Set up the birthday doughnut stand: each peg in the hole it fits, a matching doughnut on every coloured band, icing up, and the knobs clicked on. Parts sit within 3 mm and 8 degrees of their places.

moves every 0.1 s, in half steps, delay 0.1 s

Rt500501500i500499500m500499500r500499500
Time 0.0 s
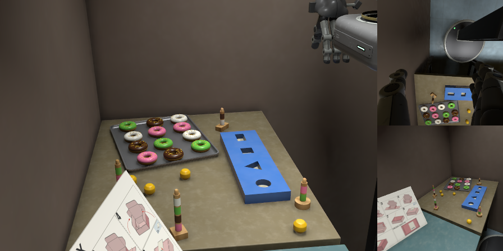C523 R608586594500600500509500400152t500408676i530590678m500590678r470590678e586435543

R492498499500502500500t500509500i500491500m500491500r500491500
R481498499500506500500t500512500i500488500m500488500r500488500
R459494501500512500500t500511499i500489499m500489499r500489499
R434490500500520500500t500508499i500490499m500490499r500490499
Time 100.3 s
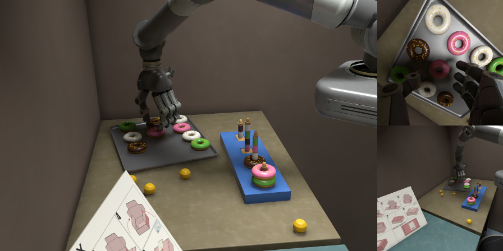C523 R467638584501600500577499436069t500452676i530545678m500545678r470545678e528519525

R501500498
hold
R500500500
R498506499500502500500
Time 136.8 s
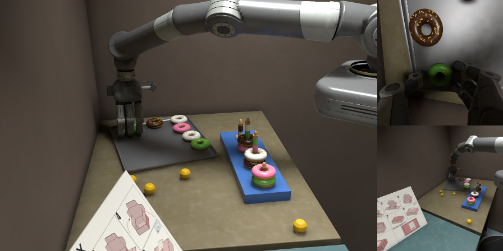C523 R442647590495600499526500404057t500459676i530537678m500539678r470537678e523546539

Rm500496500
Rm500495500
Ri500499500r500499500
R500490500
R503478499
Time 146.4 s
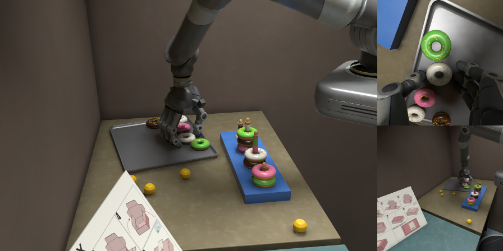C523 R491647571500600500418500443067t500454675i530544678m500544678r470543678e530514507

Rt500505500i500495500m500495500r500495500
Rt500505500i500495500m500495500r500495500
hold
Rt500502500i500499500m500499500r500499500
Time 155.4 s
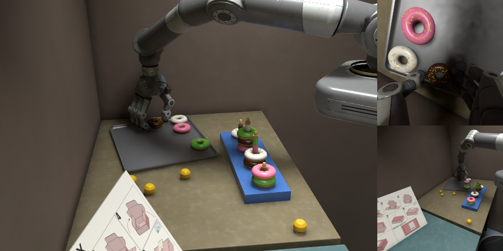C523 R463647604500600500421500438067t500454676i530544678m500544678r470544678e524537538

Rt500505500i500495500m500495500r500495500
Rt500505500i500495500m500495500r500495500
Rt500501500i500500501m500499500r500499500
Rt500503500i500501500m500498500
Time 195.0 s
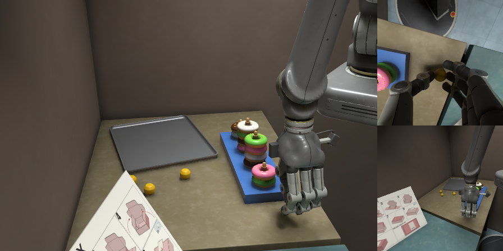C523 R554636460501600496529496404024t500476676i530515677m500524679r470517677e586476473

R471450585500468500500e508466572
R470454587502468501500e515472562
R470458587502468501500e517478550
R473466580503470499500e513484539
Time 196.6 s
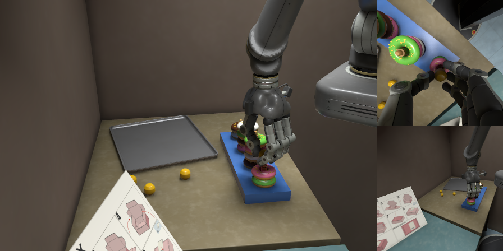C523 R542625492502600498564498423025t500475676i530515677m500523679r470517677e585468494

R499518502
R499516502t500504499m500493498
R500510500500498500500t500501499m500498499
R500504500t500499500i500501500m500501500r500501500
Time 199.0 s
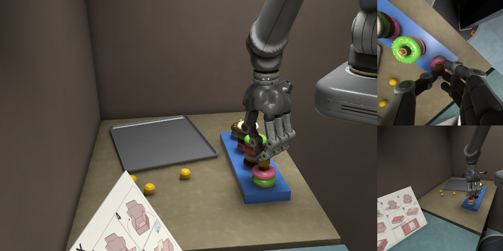C523 R543622492502600498565498424005t500484676i530512678m500513678r470512678e589466495

Rt500505500i500495500m500494500r500495500
R500502500t500505500i500496500r500496500
R500506500t500503499i500498499m500498499r500498499
R502510501t500505498i500498499m500497498r500498499
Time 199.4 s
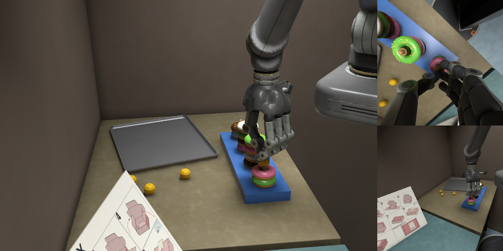C523 R543622492502600498565498424000t500489676i530507678m500510679r470507678e588466495

R502516501i500498499
R502524501
R504532501
R504538501
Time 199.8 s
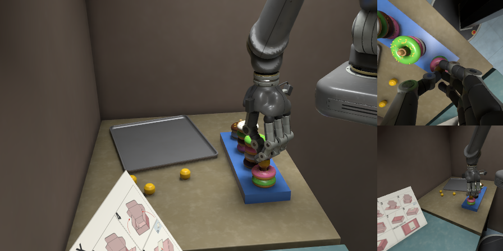C523 R543623493501600498565498424000t500491674i530506677m500513678r470506677e587466495

R504542501
R504542500
hold
hold
R503522499
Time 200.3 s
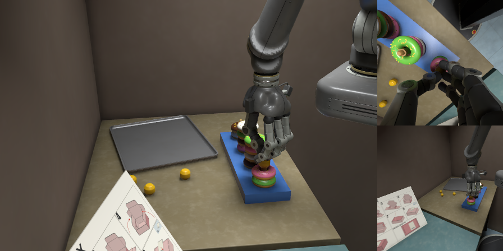C523 R542623493501600498565498424000t500491673i530506677m500515677r470506677e587467494

R503506499
R501498498
R501492498t500502500
R500490500t500497500i500505500m500498499r500504500
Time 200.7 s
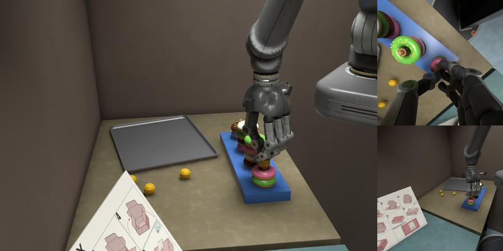C523 R543622492502600498565498424000t500491675i530506677m500511678r470506677e589466495

Rt500489501i500513501m500508500r500512501
Rt500484501i500516501m500508499r500516501
Rt500485501i500515501m500513500r500515501
hold
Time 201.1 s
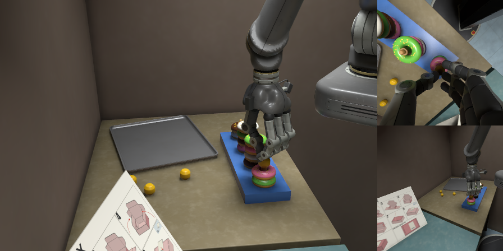C523 R543621492502600498565498424013t500480676i530518678m500517678r470518678e589466495

R500502500
R500504500
R500504500
R500506500
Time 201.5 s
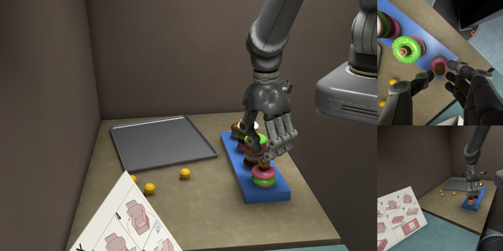C523 R542622492502600498565498424028t500473676i530525678m500524678r470525678e589466495

R502512501
R500518500
R500524500
R500524500
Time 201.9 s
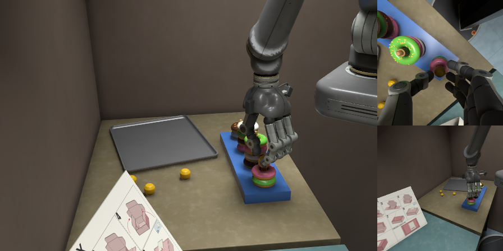C523 R543625492502600498565498424028t500473676i530525678m500524678r470525678e585468493

R500518500t500505500i500495500m500496500r500495500
R499512502i500494500m500495500r500494500
R499506504t500501500m500499500
Rt500502499i500500499m500498499r500500499
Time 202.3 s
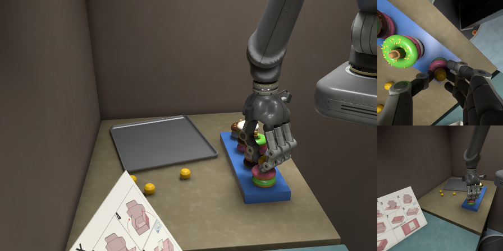C523 R542629493502600498565498424026t500475676i530521678m500524679r470520679e582469492

R500502500t500505498i500500499m500496498r500500499
R500502500t500507498i500499499r500499499
R500500500t500506498m500495498
R500494500t500506498m500493498r500498499
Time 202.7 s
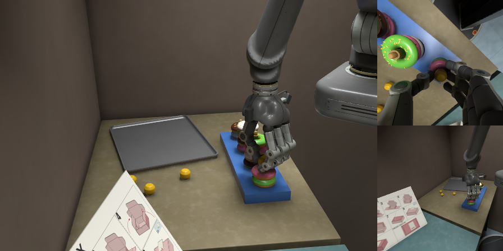C523 R542629493502600498565498424025t500476676i530520678m500524678r470520678e582469492

R500490500
R500492500i500499500
R500496500
R500498500
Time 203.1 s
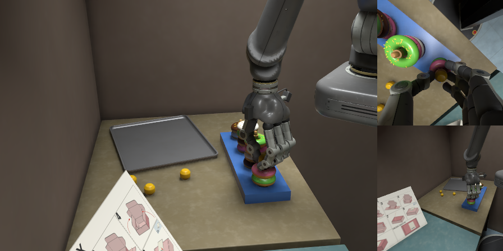C523 R542627493502600498565498424025t500477675i530519677m500525678r470518677e583469493

hold
hold
R500504500
R500508500t500504499m500494499
R502508501t500501500m500498500
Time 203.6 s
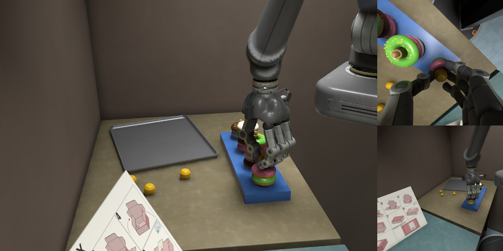C523 R542628493502600498565498424025t500477675i530518677m500525678r470518677e582469492

R503506499t500499500i500501500m500501500r500501500
Rt500498500i500503500m500502500r500503500
Rt500496500i500504500m500503500r500504500
Rt500495500i500505500m500504500r500505500
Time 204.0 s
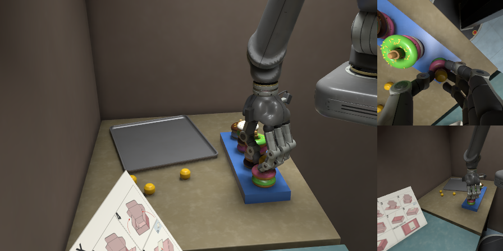C523 R543629493502600498565498424028t500475676i530520677m500527679r470519677e582469492

Rt500493500i500509501m500505500r500508501
R500498500m500502499r500508501
hold
Ri500503500
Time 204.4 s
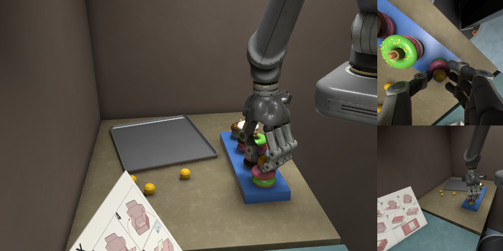C523 R543629492502600498565498424038t500469676i530528678m500531678r470527677e582469492

hold
R500498500
R500490500
R500478500
R489464500
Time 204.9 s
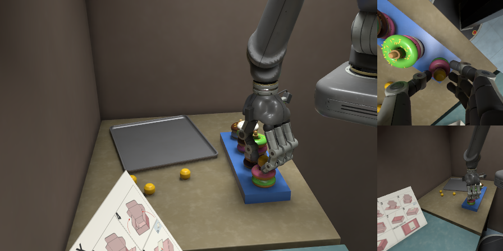C523 R542628493502600498565498424039t500468676i530530678m500530678r470529678e583469492

R474456501500496500500t500499500i500501500m500501500r500502500
R445464502500490500500
R421480503501484498500i500501500
R407496502501480498500
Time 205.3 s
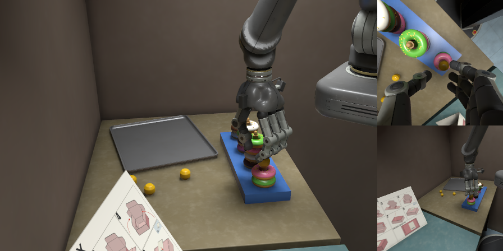C523 R534619493501600498569498427040t500467676i530530678m500531678r470531678e585468494

R400510502500480500500
R400518504499480502500
R402522503499480502500
R402524503499480502500
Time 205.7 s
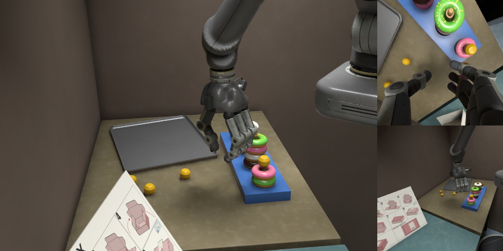C523 R515621494503600498578497437040t500467676i530531678m500531678r470531678e574474490

R404524503499480502500
R404526503499480502500e433550502
R404528503499480502500e435552507
R404530503499480502500e436558505
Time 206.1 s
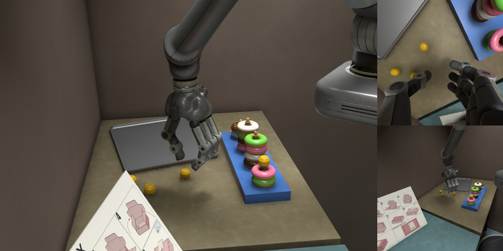C523 R490627494503600499588497452041t500467676i530531678m500531678r470531678e554488490

R409534503499480502500e440560506
R420536501499484502500e446558507
R437536503499490502500e457552507
R463532502500494504500
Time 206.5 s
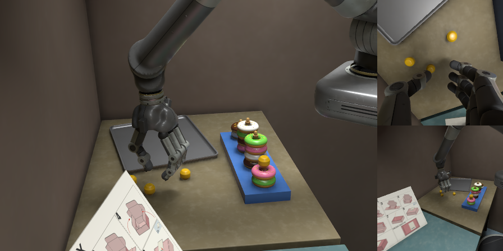C523 R473634495504600499593496464041t500467676i530531678m500531678r470531678e544499491

R485524500
R496510499499500502500
R498502499
hold
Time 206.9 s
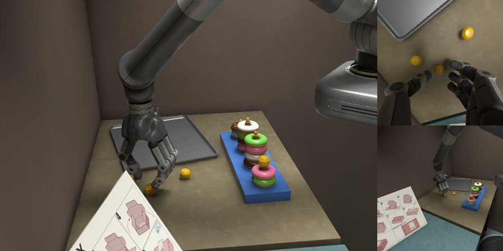C523 R468639495503600499594497466041t500467676i530531678m500531678r470531678e540504491

hold
R502500501
hold
hold
